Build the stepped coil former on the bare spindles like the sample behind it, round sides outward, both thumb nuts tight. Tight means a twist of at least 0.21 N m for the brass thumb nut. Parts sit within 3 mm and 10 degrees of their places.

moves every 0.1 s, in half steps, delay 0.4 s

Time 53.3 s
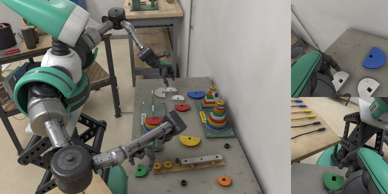C534 R486660389491598481408500540032t515514624i515579625m506543575r490540566l479539559e447612347 L524649516529594481449498414035t515488625i515419625m506456574r490460566l478461559e457581573

L501504504
L500500500
hold
hold
hold
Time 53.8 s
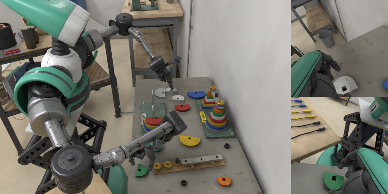C534 R486660389491598481408500540032t515514624i515579625m506543575r490540566l479539559e447612347 L527660526533594499497500400035t515488625i515419625m506456574r490460566l478461559e466587566

L496510503
L493522505
L493530505
L494528503500502500500t500498500i500503500
L498522500t500495500i500505500
L500516500
L500508500t500496500i500505500
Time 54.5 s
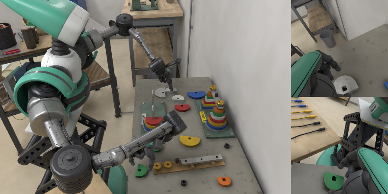C534 R486660389491598481408500540032t515514624i515579625m506543575r490540566l479539559e447612347 L527663527533595499497500400035t515488625i515419625m506456574r490460566l478461559e466588566

Lt500496500i500505500
Lt500496500i500505500
Lt500496500i500505500
Lt500497499i500503499
L500496498t500492499i500507499m500500499r500499499l501500499
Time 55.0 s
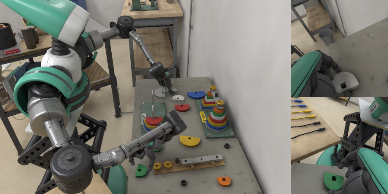C534 R486660389491598481408500540032t515514624i515579625m506543575r490540566l479539559e447612347 L526668527533595499496500400028t515483625i515424625m506456574r490460566l478461559e467590566

L497482492t500487497i501511497m500500497r500500497l501500497e501486496
L493462481500502500500i501512498
L487440463500516500500t501487497i502513497m500500497r500500497
L480426446500532500500t501487498m500500497r500500497l501500498
L478424442500554500500m500500497l501499498e474462520
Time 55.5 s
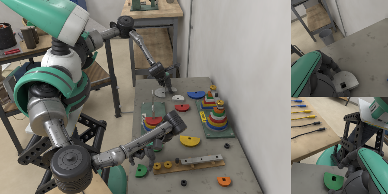C534 R486660389491598481408500540032t515514624i515579625m506543575r490540566l479539559e447612347 L526668527533595499496500400023t515481624i515428625m506456574r490460566l479461559e467590566

L480432446500570500500m500500497r500500497l500499498e462466530
L483438448498578500500m500500497r500500497l500500498e451478543
L483446448498580500500e451490541
L482450446498580500500m500500497r500499497l500499498e453492537
L482456442500580500500
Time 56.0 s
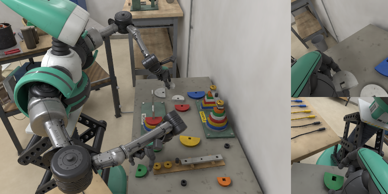C534 R486660389491598481409500540032t515514624i515579625m506543575r490540566l479539559e447612347 L523655518532595494481500402021t515479624i516429625m507456569r490460562l479461556e464583567

L481458438500580500500
L481462436498580500500i501512498m500499498r500499499l500499499
L481466434498582500500e482498513
L480468432498582500500
L480468430498580500500t502487497r499499499
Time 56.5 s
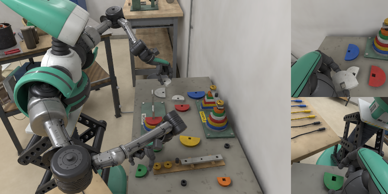C534 R486660389491598481408500540032t515514624i515579625m506543575r490540566l479539559e447612347 L518639501518595473418500443022t515479624i516429625m507456564r490459557l479459552e452579576

L480472430498580500500
L482476428498580500500
L482478426498580502500e546502465
L479482424496580503500e554504454
L479488422496580503500
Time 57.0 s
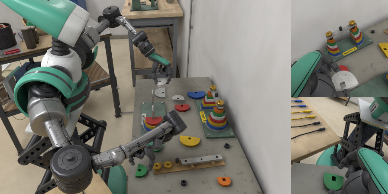C534 R486660389491598481408500540032t515514624i515579625m506543575r490540566l479539559e447612347 L512630484496595469401500513022t515479624i515429625m507455563r490458556l478459551e450579578

L477496420498580500500
L477506420498580500500
L478514428498578500500e565536414
L481524438498570500500e555534414
L486526456498554500500e539530430
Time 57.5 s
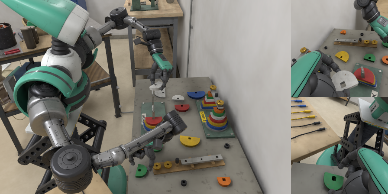C534 R486660389491598481408500540032t515514624i515579625m506543575r490540566l479539559e447611347 L506625465476595479434500575022t516479624i515429625m507455563r490458556l478458551e462580568

L490522473498538500500e525522448
L494514489498520500500
hold
hold
hold
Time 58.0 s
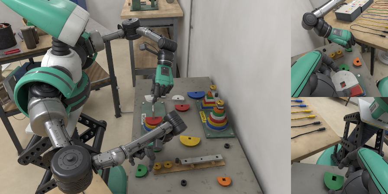C534 R486660389491598481408500540032t515514624i515579625m506543575r490540566l479539559e447612347 L501629448467595498492500600022t516479624i515429625m507455563r490458556l478458551e478589547

R500512502 L504506497510500497500
R498524502 L505514495518500496500
R498530502 L503520495514500496500
R498528500t500504500i500498500 L502524498
R500522502t500506500i500495500 L500528500
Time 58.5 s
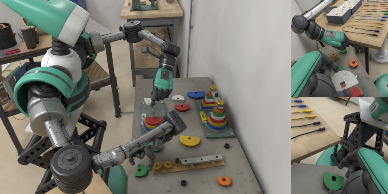C534 R486660389491598481408500540032t515514624i515579625m506543575r490540566l479539559e447612347 L500631447467594500501500600022t516479624i515429625m507455563r490458556l478458551e479590544

R500514502t500506500 L500534502t500488498i501513497r500499500
R500508500t500505500i500496500 L500540502
Ri500496500 L500546500e502516500
R498504498500500500500i500496500 L500552498e502516498
Rt500505500i500496500 L500552498
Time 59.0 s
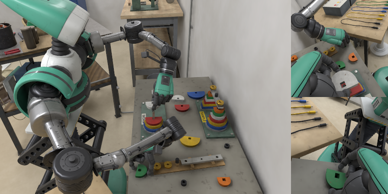C534 R486667389491598481409499540028t515517624i515577625m506543575r490540566l479539559e447614347 L501637446469595508501492600022t516479624i515429625m507455563r490458556l478458551e480590540

Ri500496500 L500546500
R498504500t500501500i499500500 L500534500t500490498i501509498
R499496504t500506499i500496499m500500499r500500499 L500516500t500497500i500503500
R501486510t500511498i501491498m500500497r500500497l500500498 Lt500501500i500499500
R505472523500502500500t501514497i502487497l501500497 L500504502i500498500
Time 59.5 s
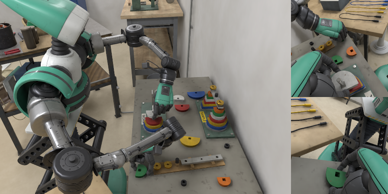C534 R486667389492598481409501540023t515519625i515572625m506543574r490540566l479539559e447614347 L501649446469595508501492600022t515479624i515429625m507455563r490457556l478458551e481595540

R511466537500506500500t500507499i501493499m500500497r500500497e524484511 L502502502t500501500i500497500
R515462552500516502500t500503499i501497499m500500497r500500497l501501497e528480512 L513490504t500501500i499496501
R518460560500530502500m500500497r500500497e526484515 L527478506t500502500i499496501
R517458566500542500500i500496499m500500497r500500497l500500498 L545470520500498500500t500506500i500492500m500501504r500501502l500501501
R517454566500550500500t500505499i500495499m500500497r500501498l500500498 L556472537500494502500t500505500i501492500m500501506r500502506l501502505
